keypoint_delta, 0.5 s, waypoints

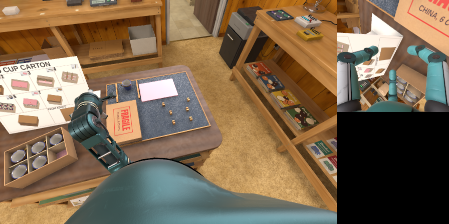R -330 517 355, -43 79 44, 0 49 -87, 72, tips 0 -44 152, 38 22 153, -38 22 152. Base. Camera 658, 0 83 55, 100 0 0

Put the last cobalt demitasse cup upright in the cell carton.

R554501660540559458468483440t500500500i500500500m500500501 B500500500
